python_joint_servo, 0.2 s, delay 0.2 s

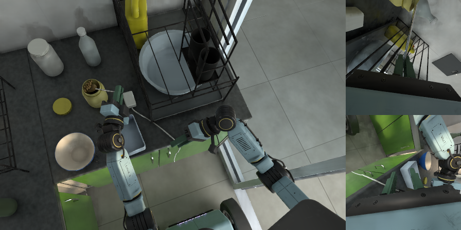R joints 38 6 -27 91 69 -89 47, 464 35 891, -4 80 -60, 6 60 80, 36. L joints 38 0 3 75 -139 39 76, 717 178 943, 92 -38 -13, 27 36 90, 5. Torso joints 220. Camera 287 173 1824, 29 -16 -94, -33 -94 6
right.servo_j([0.665, 0.113, -0.468, 1.594, 1.204, -1.556, 0.824])
right.gripper.move(0.036)
left.servo_j([0.658, 0.001, 0.056, 1.310, -2.430, 0.682, 1.331])
left.gripper.move(0.005)
torso.move(0.220)

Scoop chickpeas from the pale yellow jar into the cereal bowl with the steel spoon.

left.servo_j([0.657, -0.002, 0.061, 1.323, -2.437, 0.694, 1.345])
left.gripper.move(0.000)
